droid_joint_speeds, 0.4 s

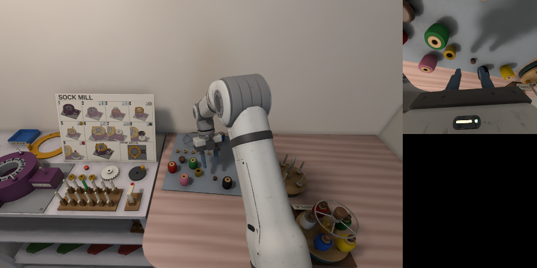R joints -15 44 88 -2 72 -3, 555 128 84, -39 -15 -91, 34 -94 0, 42. Torso joints 481. Base. Camera 9 152 721, 76 2 -65, 3 -100 0

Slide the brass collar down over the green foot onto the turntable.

[-0.18, 0.19, -0.25, 0.03, 0.19, 0.05, 0.62, 0.000, 0.000, 0.000, 0.000]
